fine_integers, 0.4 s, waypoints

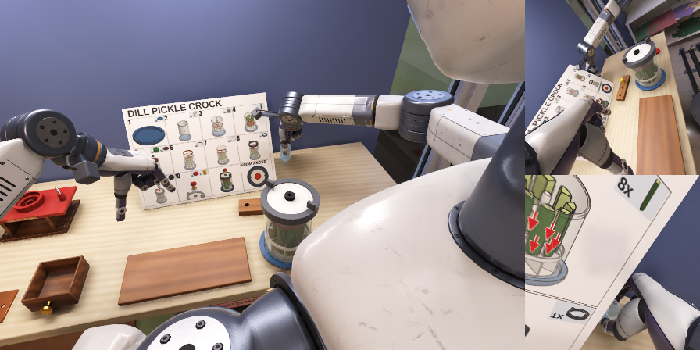R 739 -179 72, 0 0 -100, 89 -45 0, 31, tips 15 22 125, 24 68 125, 6 69 125, -10 40 66, -22 39 59. L 486 265 217, 0 0 -100, -39 92 0, 69, tips 15 12 123, 15 -101 125, 7 -43 74, -10 -40 66, -22 -39 59. Base. Camera 2 203 621, 72 -29 -63, -39 -92 -2
73861,-17866,7245,-26756,-16402,26,3096,1529,2236,12458,2429,6779,12527,604,6884,12535,-966,4040,6568,-2158,3913,5942,48627,26510,21681,-6238,30787,-34,6937,1498,1202,12306,1531,-10134,12510,658,-4336,7377,-991,-4011,6610,-2156,-3943,5917,0,0,0

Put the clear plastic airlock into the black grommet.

73862,-17868,7229,-26755,-16401,30,1336,1623,4125,11947,2311,6111,12328,605,6157,12208,-966,4040,6268,-2058,3913,5642,48634,26505,21679,-6237,30788,-34,6952,1504,1119,12300,1565,-10477,12410,658,-4411,7297,-995,-4011,6621,-2137,-3945,5921,-4,-16,1
